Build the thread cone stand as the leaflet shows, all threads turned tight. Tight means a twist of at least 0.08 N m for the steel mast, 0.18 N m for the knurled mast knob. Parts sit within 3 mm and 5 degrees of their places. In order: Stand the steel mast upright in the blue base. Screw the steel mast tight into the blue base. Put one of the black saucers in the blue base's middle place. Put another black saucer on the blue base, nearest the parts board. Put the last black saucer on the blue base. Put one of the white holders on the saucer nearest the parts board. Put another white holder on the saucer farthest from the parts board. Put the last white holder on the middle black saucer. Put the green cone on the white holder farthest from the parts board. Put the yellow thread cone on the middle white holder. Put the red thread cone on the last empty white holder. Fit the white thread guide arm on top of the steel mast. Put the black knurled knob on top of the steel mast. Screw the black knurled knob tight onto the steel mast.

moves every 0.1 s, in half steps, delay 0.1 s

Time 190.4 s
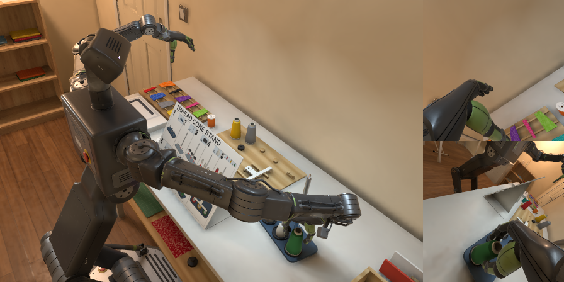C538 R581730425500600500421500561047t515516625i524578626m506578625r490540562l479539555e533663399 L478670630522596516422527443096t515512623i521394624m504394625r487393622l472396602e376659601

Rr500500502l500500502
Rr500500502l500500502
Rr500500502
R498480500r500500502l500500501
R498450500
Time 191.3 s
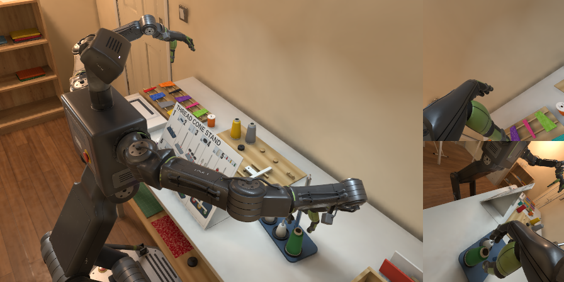C538 R581713425500600500421500562048t515515625i524578626m506578625r490540566l478539559e532659397 L478670630522596516422527443096t515512623i521394624m504394625r487393622l472396602e376659601

R486410527498506500500t500498500i500502500m500502500
R475424553498512502500e490470493
R464448578500518502500m500502500
R456476602500524500500
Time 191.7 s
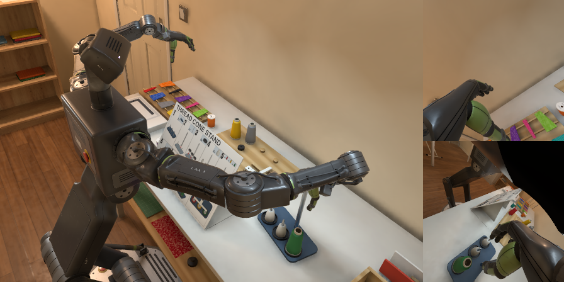C538 R577696434500600499425500566051t515514625i524580626m507580625r490540566l478539559e530653396 L478670630522596516422527443096t515512623i521394624m504394625r487393622l472396602e377659601

R450500613500528500500
R448510617502528500500
R448516617502528500500e502496504
R448516617502528500500e507488514
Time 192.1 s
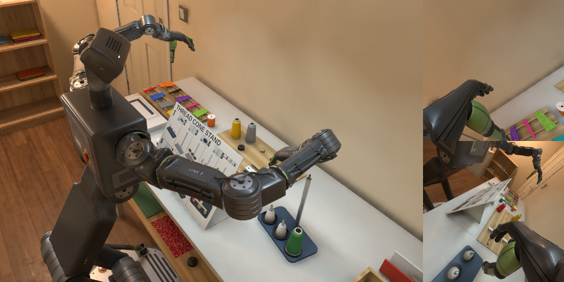C538 R567696458500600499439501580051t515514625i524580626m507580625r490540566l478539559e529653393 L478670630522596516422527443096t515512623i521394624m504394625r487393622l472396602e376659601

R447516619502528500500
R449518619502528500500
R451518620502528500500
R455516620502528498500e523474557
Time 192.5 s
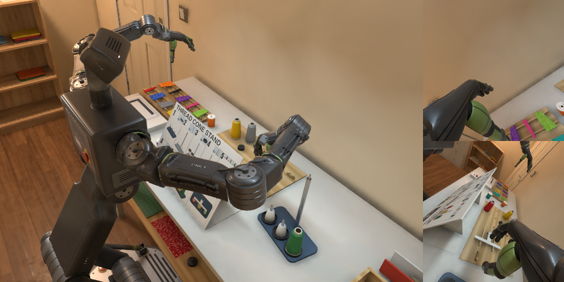C538 R556700484499600498457501590051t515514625i524580626m507580625r490540566l478539559e531650399 L477670630522596516422527443096t515512623i521394624m504394625r487393622l472396602e377659601

R461518622502528498500e524470571
R469516625502530498500e525472586
R475518627502530500500e523472601
R479518627502528500500e516470611
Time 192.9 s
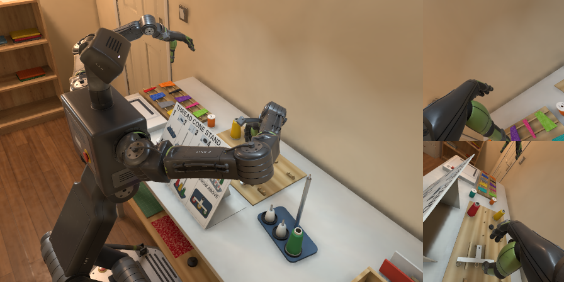C538 R549703510499600498478501597051t515514625i524580626m507580625r490540566l478539559e537644414 L477670630522596516422527443096t515512623i521394624m504394625r487393622l472396602e376659601

R485518627502528498500e507472621
R487516627502528498500e497472626
R487518627502528498500e487478631
R487518627502528498500e475486635
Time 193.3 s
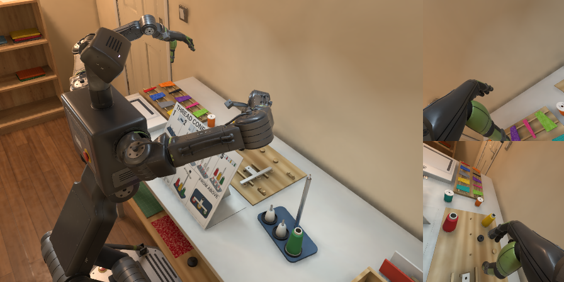C538 R546706534499600498496502600051t515514625i524580626m507580625r490540566l478539559e538638439 L477670630522596516422527443096t515512623i521394624m504394625r487393622l472396602e376658601

R489518628502528498500e465496634
R489516626502528498500e461516630
R489514624502526498500e463544620
R490518620502526498500e462570610
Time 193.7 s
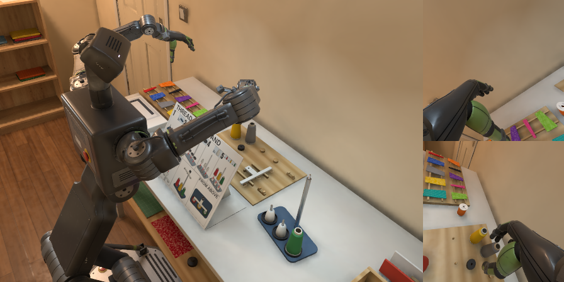C538 R543710565499600499518502598051t515514625i524580626m507580625r490540566l478539559e532637467 L477670630522596516422527443096t515512623i521394624m504394625r487393622l472396602e376658601

R491528592502520498500e463568590
R495544548502512498500
R499540516
hold
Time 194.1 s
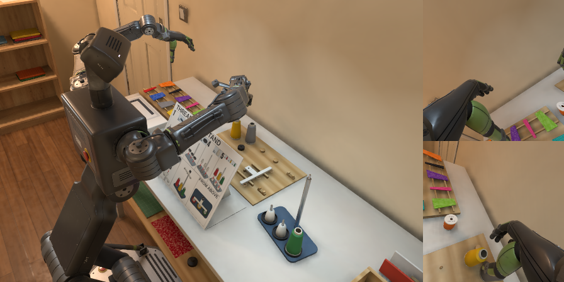C538 R541716582500600499530501595051t515514625i524580626m507580625r490540566l478539559e525649485 L477671630522596515422527443096t515512623i521394624m504394625r487393622l472396602e376658601

R500504496
hold
hold
hold
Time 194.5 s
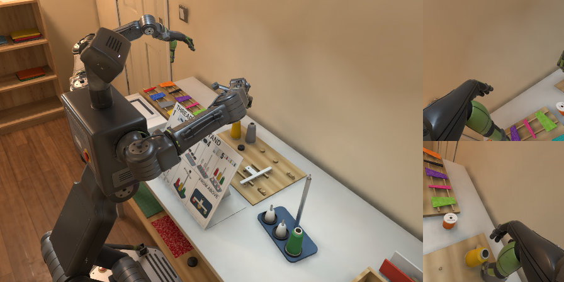C538 R542719582500600500530500595051t515514625i524580626m507580625r490540566l478539559e525650486 L477670630522596516422527443096t515512623i521394624m504394625r487393622l472396602e376658601

hold
R500498494
hold
hold
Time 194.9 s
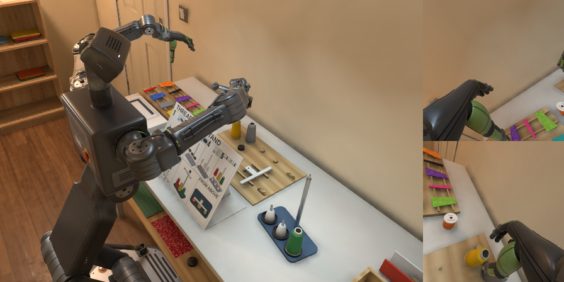C538 R542719582500600500530500595051t515514625i524580626m507580625r490540566l478539559e525651486 L477670630522596515422527443096t515512623i521394624m504394625r487393622l472396602e376658601

hold
R498518496
R498540494e506538502
R498544494
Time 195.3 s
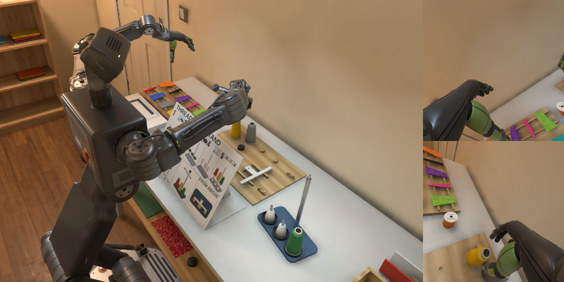C538 R542722582500600499530500595051t515514625i524580626m507580625r490540566l478539559e525651486 L477670630522596516422527443096t515512623i521394624m504394625r487393622l472396602e376658601

R500536496
R498532498
R496530496
R498516496500500500500
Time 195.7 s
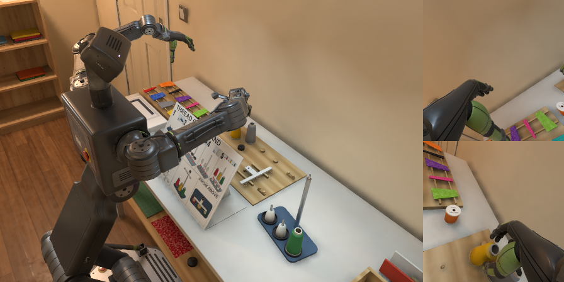C538 R542730582500600500530500595051t515514625i524580626m507580625r490540566l478539559e526658486 L477670630522596516422527443096t515512623i521394624m504394625r487393622l472396602e376658601

hold
hold
R498498496t500506500i499494500m500495500
hold
Ri500494500m500495500
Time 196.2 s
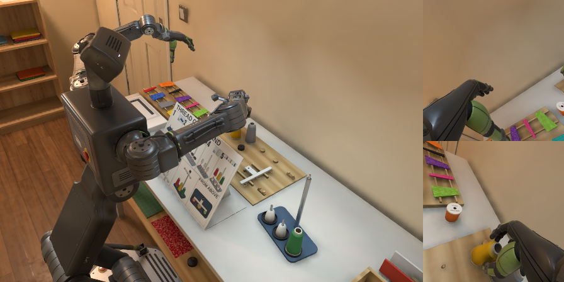C538 R541732582500600499530501595049t515515625i524578626m506579625r490540566l478539559e525660486 L477670630522596516422527443096t515512623i521394624m504394625r487393622l472396602e376658601

Rt500504500i500494500m500495500
Rt500504500i500494500m500495500
Rt500505500i500494500m500495500
Rt500500499i500499499m500495500
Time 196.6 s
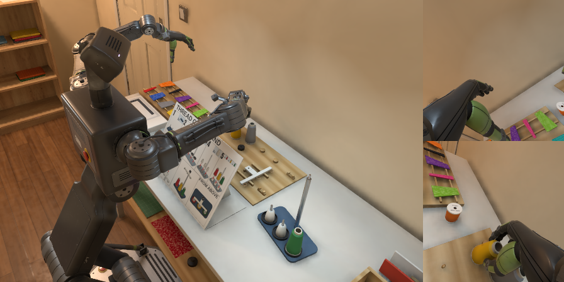C538 R541732582500600499530501595036t515520625i524571626m506572625r490540566l478539559e525660486 L477670630522596516422527443096t515512623i521394624m504394625r487393622l472396602e376658601

Rm500495500
Rt500502499i500497499m499500500
Rt500509499i500495499m500499499
Rt501513498i499494499m500498498r500500497l501501498
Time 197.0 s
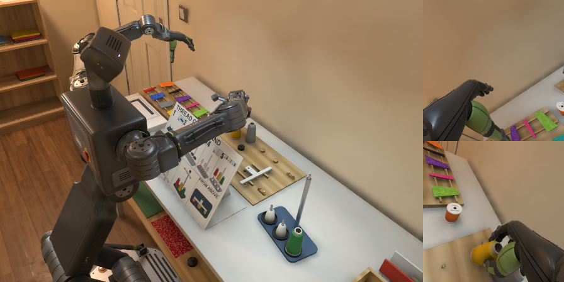C538 R541732582500600499530501595035t515519624i524570625m506568625r490540566l478539559e526660486 L477670630522596515422527443096t515512623i521394624m504394625r487393622l472396602e376658601

Rm500496498
Ri499494499m500496499r500500497l501501497
Rt501510499i499493499r500500497
Rr500500497l500500498
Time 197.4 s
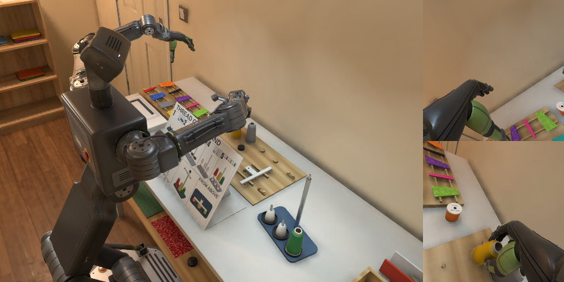C538 R541732582500600499530501595033t515521624i524569625m506569625r490540563l479540557e526660486 L477670630522596515422527443096t515512623i521394624m504394625r487393622l472396602e376658601

Rr500500497l500500498
hold
R500492496t502512498r500501497l500501498
R500468494l500501498
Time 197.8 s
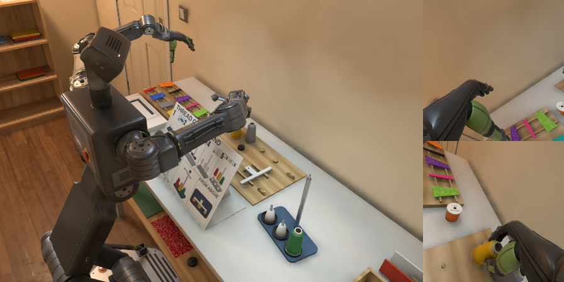C538 R541732582500600499530500595033t515521625i524569626m506568625r490540559l479540554e525660486 L477670630522596515422527443096t515512623i521394624m504394625r487393622l472396602e376658601

R501444484500498500500m500496499l500501498
R501446446500490500500i499492499r499501499l500501498e529454449
R503462406500482500500t501513497i499492498m500495498e547454412
R507474380500476500500t501514497i499491498r500501499e552466391
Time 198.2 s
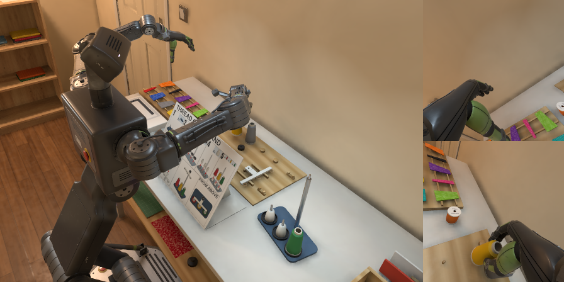C538 R542724577500600499527501596033t515521625i524569626m506568625r490541557l478541552e529653481 L477671630522596515422527443096t515512623i521394624m504394625r487393622l472396602e376658601

R507478374500474502500r500502499e546482382
R505482372500474502500e539496380
R503482374500474502500e529502377
R503480374500474500500
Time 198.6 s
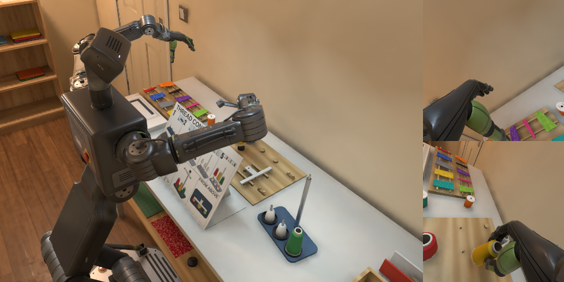C538 R543720551500600500510500600032t515521625i524569626m506568625r490543556l478542551e539647455 L478670630522596516422527443096t515512623i521394624m504394625r487393622l472396602e376658601

R505482374498474500500
R509482374498474502500
R513482375498474502500e490524387
R519482375500472502500e482522393
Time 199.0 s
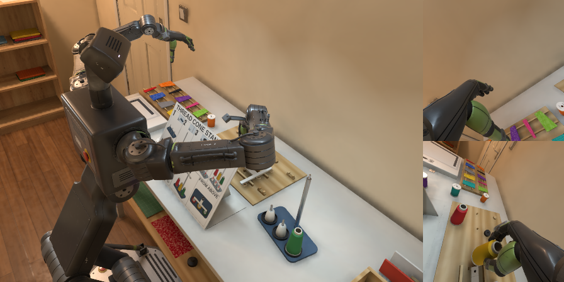C538 R544716525500600500491500600032t515521625i524569626m506568625r490543556l478542551e541650428 L477670630522596515422527443096t515512623i521394624m504394625r487393622l472396602e376658601

R525482377500472502500e475522401
R533482378498474500500
R537482380498474500500
R542482382498474502500
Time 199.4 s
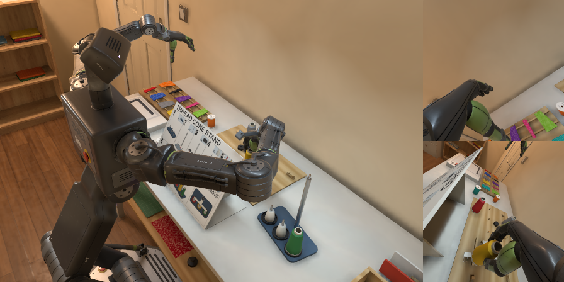C538 R550712499500600500472500596032t515521625i524569626m506568625r490543556l478542551e536655406 L477670630522596516422527443096t515512623i521394624m504394625r487393622l472396602e376658601

R546482382498474502500
R546482382500474500500
R546482384500474500500e482502471
R546482384498474500500e487496481
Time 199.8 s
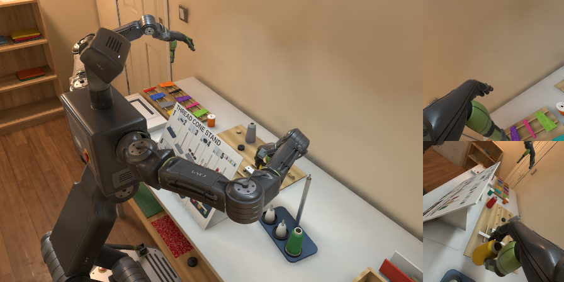C538 R559708474500600500454500589032t515521625i524569626m506568625r490543556l478542551e530659394 L477670630522596516422527443096t515512623i521394624m504394625r487393622l472396602e376658601

R546480384498474500500
R544484388498474502500
R539490400498478502500
R526514435498486500500
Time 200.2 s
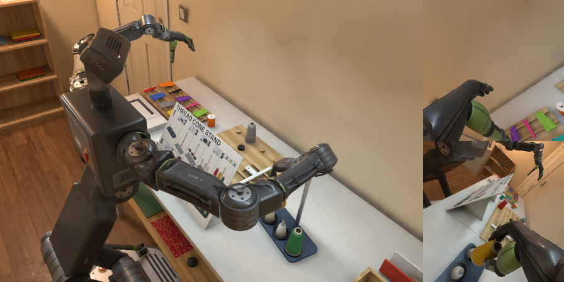C538 R569704450500600500438499579032t515521625i524569626m506568625r490543556l478542551e527659390 L477670630522596516422527443096t515512623i521394624m504394625r487393622l472396602e376658601

R512534471498492500500
R503528490
hold
hold
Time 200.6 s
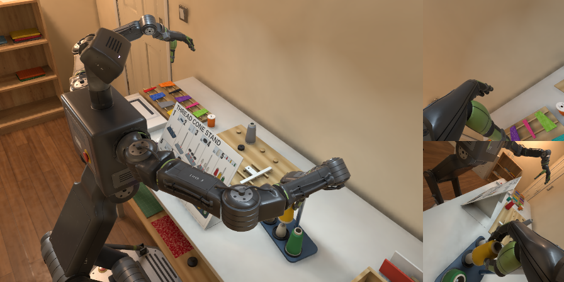C538 R573709441499600500433499574032t515521625i524569626m506568625r490543556l478542551e528660391 L478670630522596516422527443096t515512623i521394624m504394625r487393622l472396602e376658601

hold
hold
hold
Rt503514497i498491497m500496499
R496496502
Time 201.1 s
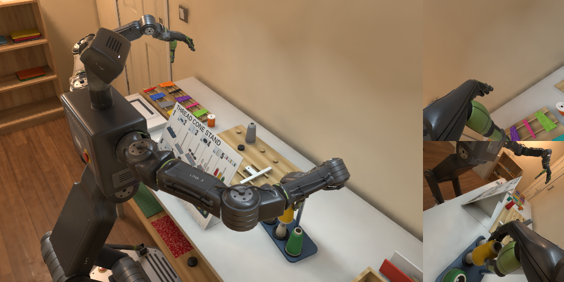C538 R573709441499600499433500574032t515521625i524569626m506568625r490543556l478542551e528660391 L478670630522596516422527443096t515512623i521394624m504394625r487393622l472396602e376658601

hold
hold
hold
R498508500t500514497i499490498
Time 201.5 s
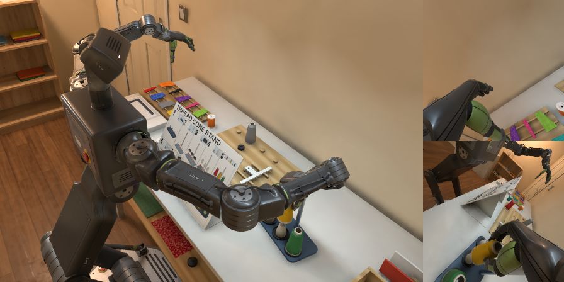C538 R573709441499600499433500574032t516521625i524569625m506568625r490543556l478542551e528660391 L478670630522596516422527443096t515512623i521394624m504394625r487393622l472396602e376658601

R496518500
R496528500
R498536500
R498550500
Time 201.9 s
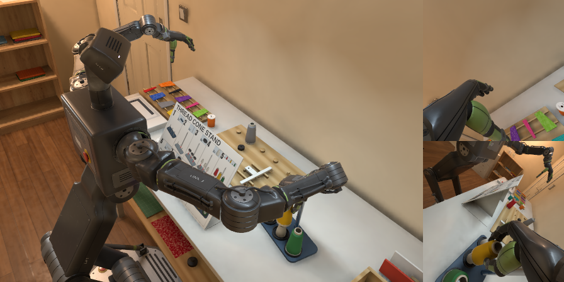C538 R573714442499600499433500574032t515522624i524569625m506568625r490543556l478542551e528661391 L478670630522596516422527443096t515512623i521394624m504394625r487393622l472396602e376658601

R498558500e502506506
R496552500
R498538500
R498530500
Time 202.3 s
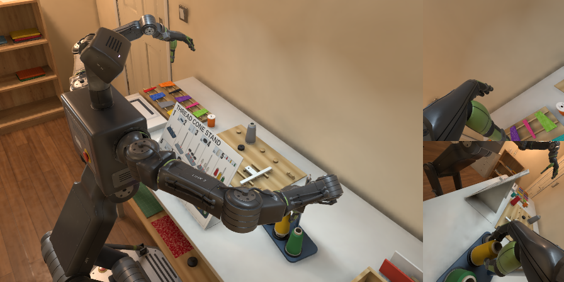C538 R573726442499600499433500574032t515522624i524569626m506568625r490543556l478542551e529663392 L478670630522596516422527443096t515512623i521394624m504394625r487393622l472396602e376658601

R498522500
R498510500500500498500
hold
hold
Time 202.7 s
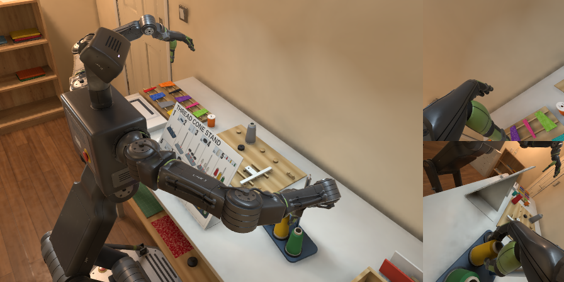C538 R573729442500600500433500574032t515522624i524569626m506569625r490543556l478542551e529664393 L477670630522596516422527443096t515512623i521394624m504394625r487393622l472396602e376658601

hold
R498494494
R498486494
R498488498
R498492500
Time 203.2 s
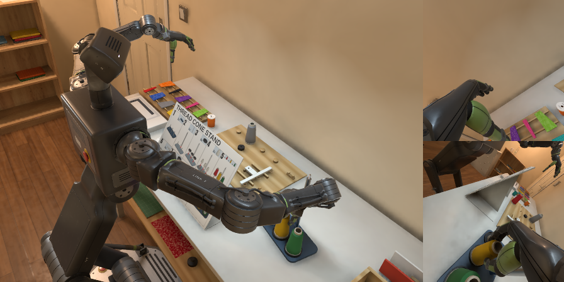C538 R573729442500600499433500574032t515522624i524569626m506569625r490543556l478542551e529664392 L478670630522596516422527443096t515512623i521394624m504394625r487393622l472396602e376658601

Rt502513498
hold
hold
R498498504
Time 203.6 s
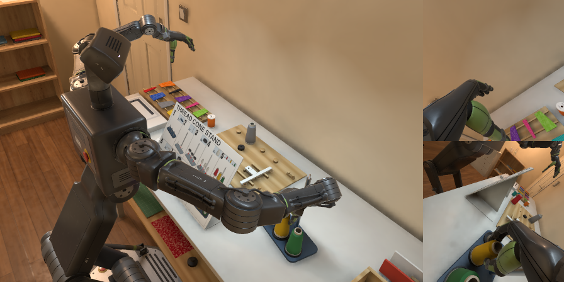C538 R573728442500600499433500574032t515521625i524569626m506568625r490543556l478542551e529664392 L478670630522596516422527443096t515512623i521394624m504394625r487393622l472396602e376658601

R498502508502500500500
R498508508
R498512502
hold
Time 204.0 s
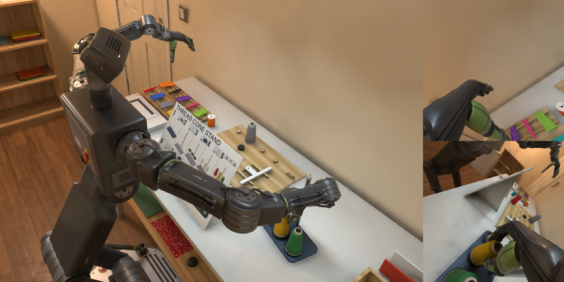C538 R573729443500600500433500574032t515521625i524569626m506568625r490543556l478542551e529664393 L478670630522596516422527443096t515512623i521394624m504394625r487393622l472396602e376658601

R498506500
hold
hold
R498494500m500498500
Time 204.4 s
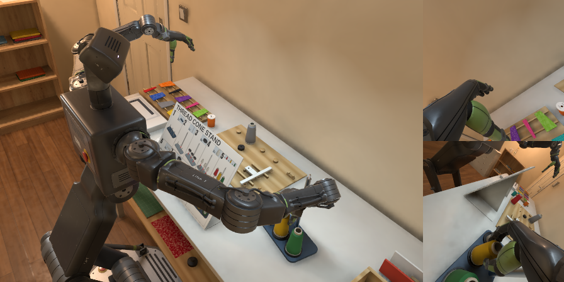C538 R573729443500600500433500574032t516521625i524568625m506567625r490543556l478542551e529664393 L477670630522596516422527443096t515512623i521394624m504394625r487393622l472396602e377658601

R498486500
R498488500t501512498i499492498
Rt501510498i499493498m500498499
hold
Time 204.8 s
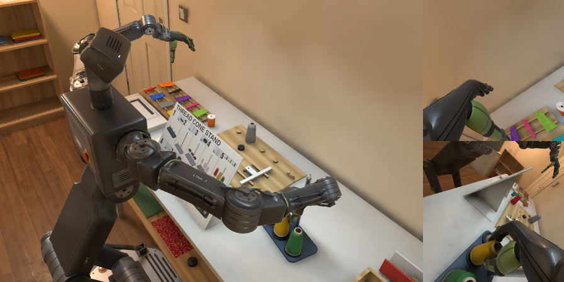C538 R573728443499600500433499574032t516521625i524569625m506568625r490543556l478542551e529664392 L478670630521596516422526443096t515512623i521394624m504394625r487393622l472396602e376658601

hold
R498500500m500498500
R500506502
R500510502
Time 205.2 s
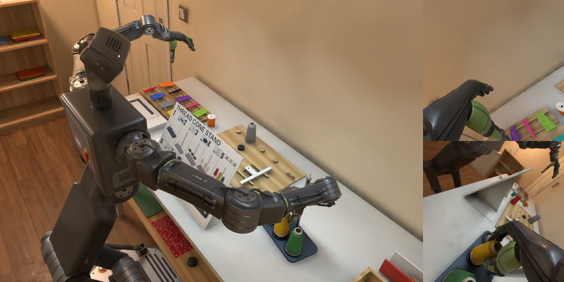C538 R573728443500600500433500574033t516521625i524569625m506568625r490543556l478542551e529664392 L477670630522596516422527443096t515512623i521394624m504394625r487393622l472396602e376658601

R498510500
hold
hold
hold
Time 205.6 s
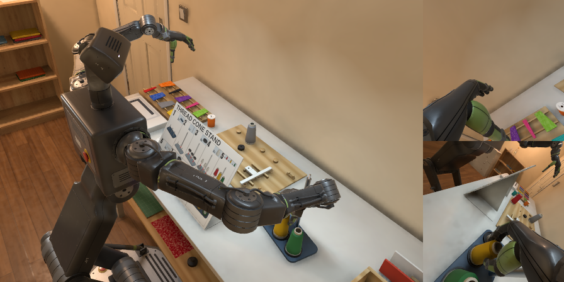C538 R573730443500600500433500574033t516521625i524569625m506569626r490543556l478542551e529664393 L478670630522596516422527443096t515512623i521394624m504394625r487393622l472396602e376658601

R498498500t501505499i499496499m500499499
Rt500499500i500499500m500499500
Rt500498500i500502500m500502500
Rt500496500i500504500m500505500
Rt500494500i500509500m500510500r500499502l500499501
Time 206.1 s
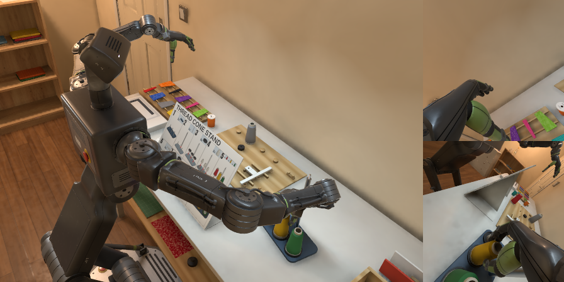C538 R573730443500600500433500574035t515519625i525570625m506569626r490543556l478542551e530664393 L478670630522596516422527443096t515512623i521394624m504394625r487393622l472396602e376658601

Rt500496500i500507500m500508500r500497503l501497503
Rt500499500i499504500m500504500r500498506l501498505
Rr500499504
Rl500500502
